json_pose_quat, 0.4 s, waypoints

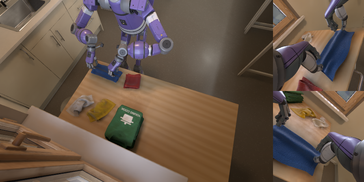R 441 -99 885, 0 0 -100, 100 0 0, 23, tips 15 26 125, 21 64 126, 4 64 126, -13 65 122. L 440 88 889, 0 0 -100, -83 56 0, 24, tips 16 -30 123, 21 -67 124, 4 -71 125, -12 -70 122. Base. Camera 923 561 1816, -37 -24 -90, -39 92 -8
{"right": {"position": [0.441, -0.099, 0.885], "rotation": [0.002, -0.707, -0.707, 0.000], "gripper": 0.023, "thumb": [0.015, 0.026, 0.125], "index": [0.021, 0.064, 0.126], "middle": [0.004, 0.064, 0.126], "ring": [-0.013, 0.065, 0.122]}, "left": {"position": [0.440, 0.088, 0.889], "rotation": [0.002, 0.468, -0.884, 0.001], "gripper": 0.024, "thumb": [0.016, -0.030, 0.123], "index": [0.021, -0.067, 0.124], "middle": [0.004, -0.071, 0.125], "ring": [-0.012, -0.070, 0.122]}, "base": [0.000, 0.000, 0.000]}

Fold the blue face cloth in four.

{"right": {"position": [0.446, -0.094, 0.883], "rotation": [0.002, -0.700, -0.715, 0.001], "gripper": 0.006, "thumb": [0.015, 0.032, 0.125], "index": [0.021, 0.059, 0.126], "middle": [0.004, 0.061, 0.125], "ring": [-0.013, 0.061, 0.122]}, "left": {"position": [0.440, 0.090, 0.888], "rotation": [0.000, 0.340, -0.940, 0.001], "gripper": 0.027, "thumb": [0.015, -0.024, 0.125], "index": [0.021, -0.069, 0.126], "middle": [0.004, -0.069, 0.125]}}
